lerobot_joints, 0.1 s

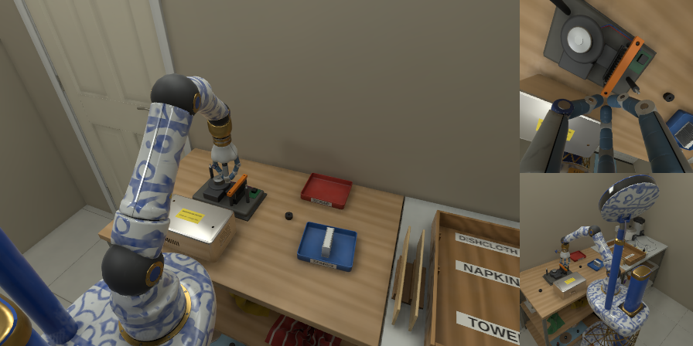R joints -1 38 15 92 -12 51 111, 559 103 153, 2 0 -100, -2 -100 0, 7, tips 0 -14 145, 10 5 145, -9 5 145. Torso joints 591. Base. Camera -167 -409 828, 71 37 -60, 43 -90 -5
{"j1.pos": -0.8, "j2.pos": 37.7, "j3.pos": 15.2, "j4.pos": 92.0, "j5.pos": -12.0, "j6.pos": 50.7, "j7.pos": 111.4, "grip.pos": 5, "thumb_x.pos": 0.0, "thumb_y.pos": -13.5, "thumb_z.pos": 145.1, "index_x.pos": 9.7, "index_y.pos": 4.7, "index_z.pos": 144.9, "middle_x.pos": -9.2, "middle_y.pos": 4.8, "middle_z.pos": 144.9, "t1.pos": 590.8, "forward.pos": 0.0, "left.pos": 0.0, "turn_left.pos": 0.0}

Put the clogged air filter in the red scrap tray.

{"j1.pos": -0.8, "j2.pos": 37.8, "j3.pos": 15.3, "j4.pos": 92.1, "j5.pos": -11.9, "j6.pos": 51.1, "j7.pos": 111.4, "grip.pos": 3, "thumb_x.pos": 0.0, "thumb_y.pos": -12.5, "thumb_z.pos": 147.1, "index_x.pos": 10.7, "index_y.pos": 5.7, "index_z.pos": 146.9, "middle_x.pos": -10.2, "middle_y.pos": 5.8, "middle_z.pos": 146.9, "t1.pos": 590.7, "forward.pos": -0.1, "left.pos": 0.0, "turn_left.pos": 0.0}
